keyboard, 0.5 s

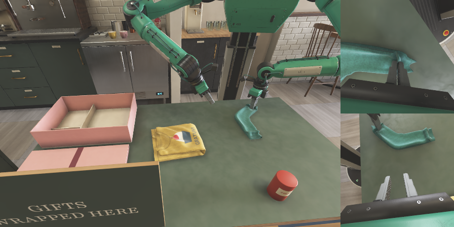R 186 422 661, 57 82 5, 7 1 -100, 30. L 451 526 742, 0 100 0, 75 0 66, 4. Base. Camera 541, -1 61 79, 100 2 0

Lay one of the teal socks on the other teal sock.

L> d1 r5 w3 k1 e1 j1 z25
